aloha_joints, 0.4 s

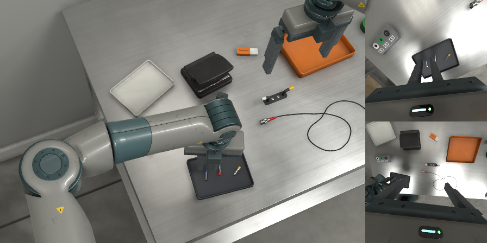R joints 120 46 -105 90 -69 97 -137, 622 -320 1130, 0 0 -100, 0 -100 0, 128. L joints 94 4 -100 95 -88 80 -110, 531 -99 888, 0 0 -100, -36 -93 0, 24. Torso joints 667. Camera 193 143 1972, 39 -19 -90, -34 -94 5
[1.637, 0.064, -1.740, 1.666, -1.527, 1.402, -1.921, 0.19, 2.101, 0.794, -1.833, 1.572, -1.207, 1.694, -2.387, 1.00, 0.667]

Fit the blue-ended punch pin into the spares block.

[1.631, 0.065, -1.742, 1.668, -1.535, 1.396, -1.920, 0.19, 2.101, 0.794, -1.833, 1.572, -1.207, 1.694, -2.388, 1.00, 0.667]
